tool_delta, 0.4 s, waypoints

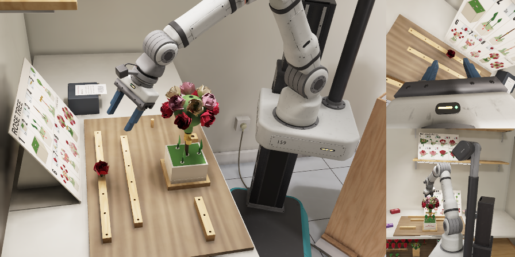R -147 620 917, -44 88 -14, -72 -26 64, 62. Base. Camera 870, 5 57 82, 100 -8 0

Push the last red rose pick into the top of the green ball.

R461507654531508493500 B500500500
